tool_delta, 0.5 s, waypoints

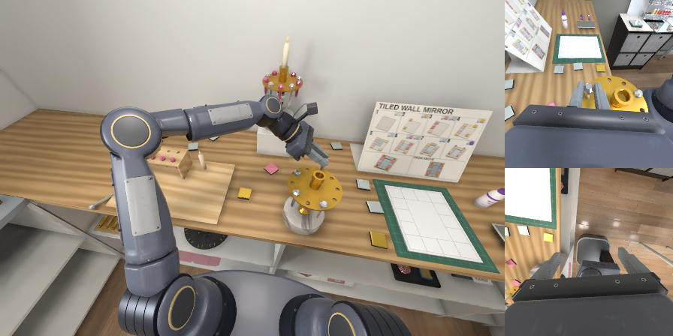R 499 312 -1, 0 100 0, 7 0 -100, 110. L 213 399 382, 79 57 -25, -31 0 -95, 19. Base. Head 8 49. Camera 1504, 0 75 66, 100 0 0

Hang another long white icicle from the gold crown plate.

R500500500500500500500 L469500521500500500495 B500500500
